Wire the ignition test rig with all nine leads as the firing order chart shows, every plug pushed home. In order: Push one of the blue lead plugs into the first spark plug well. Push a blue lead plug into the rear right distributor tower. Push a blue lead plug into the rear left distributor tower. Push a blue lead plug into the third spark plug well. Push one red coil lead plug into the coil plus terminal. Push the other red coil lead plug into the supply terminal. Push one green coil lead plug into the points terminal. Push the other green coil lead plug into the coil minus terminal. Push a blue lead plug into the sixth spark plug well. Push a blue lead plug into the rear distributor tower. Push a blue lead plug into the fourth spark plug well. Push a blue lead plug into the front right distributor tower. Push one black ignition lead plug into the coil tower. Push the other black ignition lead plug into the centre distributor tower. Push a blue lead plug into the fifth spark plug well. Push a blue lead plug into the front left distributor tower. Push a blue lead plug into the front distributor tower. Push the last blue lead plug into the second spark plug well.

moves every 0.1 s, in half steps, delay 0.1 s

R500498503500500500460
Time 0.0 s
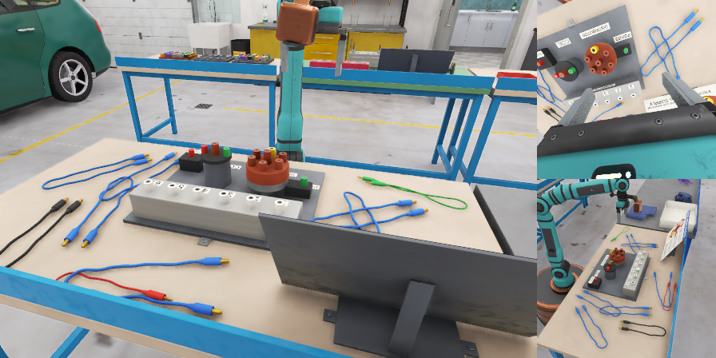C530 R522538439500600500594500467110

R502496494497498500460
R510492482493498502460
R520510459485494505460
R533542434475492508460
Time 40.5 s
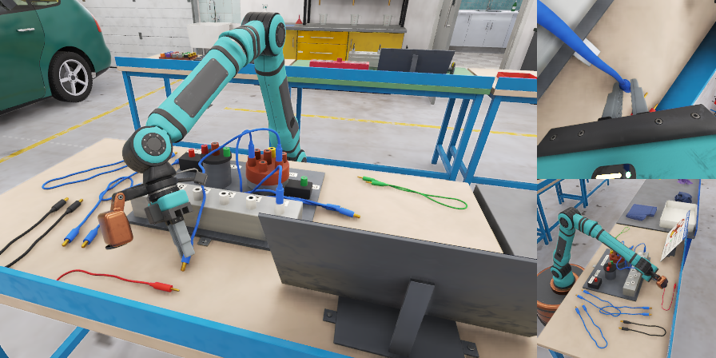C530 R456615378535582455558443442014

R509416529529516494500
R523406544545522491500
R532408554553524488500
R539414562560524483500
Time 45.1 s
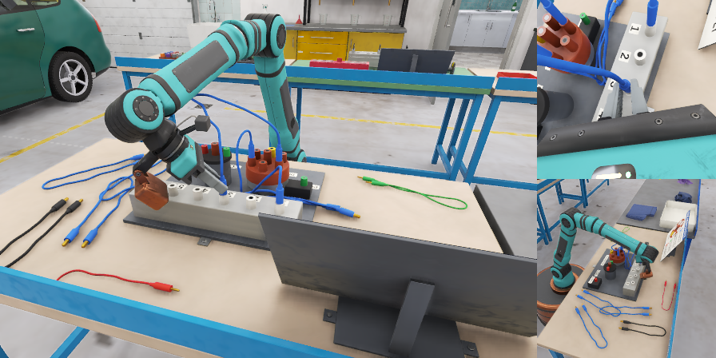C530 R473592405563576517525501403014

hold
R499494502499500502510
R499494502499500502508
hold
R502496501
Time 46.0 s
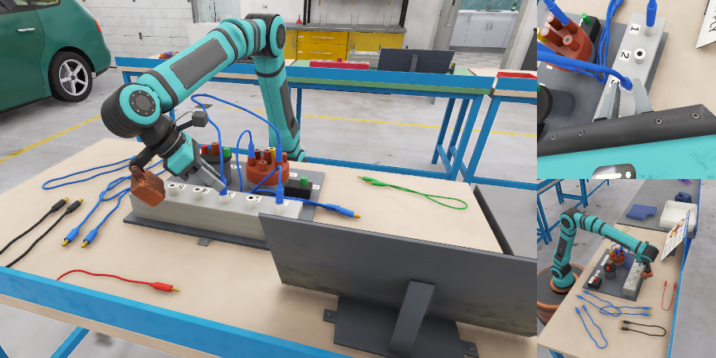C530 R471589405562577516525500403022

R435408484497492510500
R438418486492476522500
R448446487488458532508
R452470488484444537500
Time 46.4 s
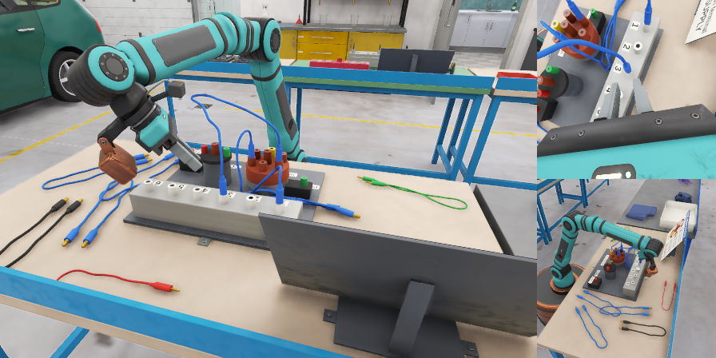C530 R460575402555582518532500405022

R449486488481438534500
R447494488478434531500
R447498488475434529500
R448500487472434529500
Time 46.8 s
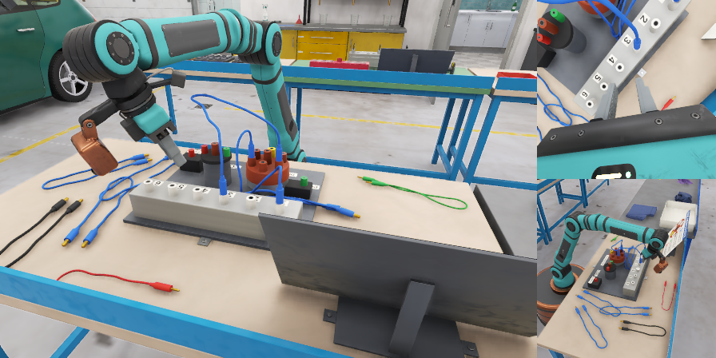C530 R449573399525594523569499427030

R451502487471434525500
R453504484468434522500
R459508480466434518500
R464510477463434516500
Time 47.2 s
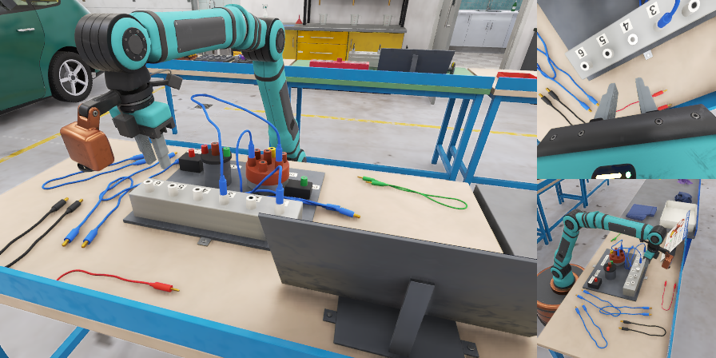C530 R442574397506599513590500456030

R473516474462434510500
R478518470461434506500
R486524467460434500500
R493528462460436497500
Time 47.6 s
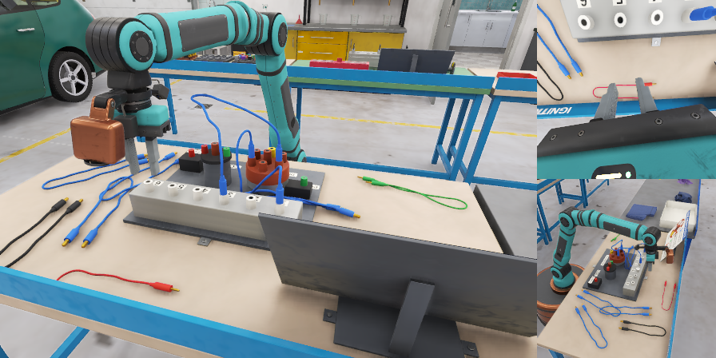C530 R437577392500600491600500496030

R501534459461436493500
R507540456462436491500
R515546452464434487500
R523550449465434483500
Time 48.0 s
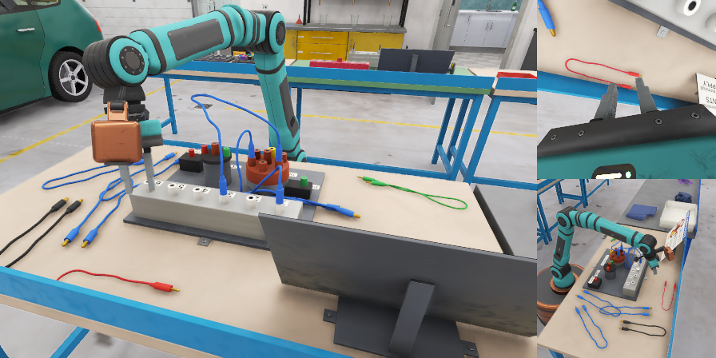C530 R437583384511595471594500535030

R527552444469434478500
R530554444468436475500
R531556442474436472500
R531556445475436471500
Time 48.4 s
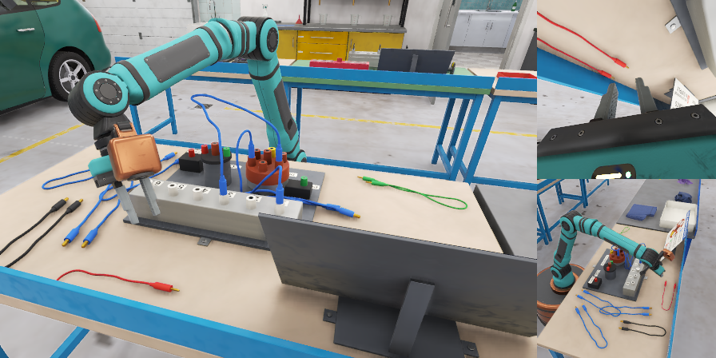C530 R442594373540584462569500573030

R531558445478434468500
R531562445482436466500
R526560454488444468500
R522554466492458475500
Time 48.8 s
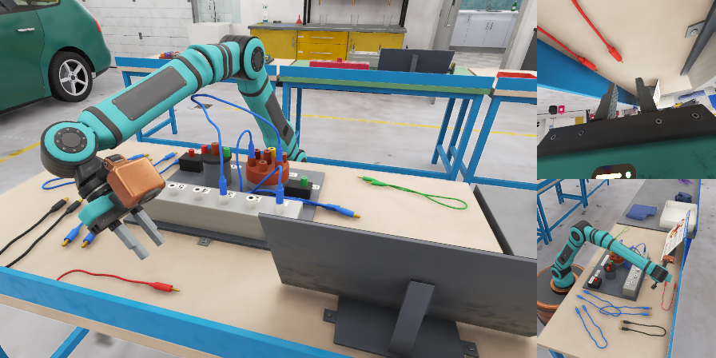C530 R446604364564571472540500592030

R516538482495474485500
R509518492498488493500
hold
R502498501
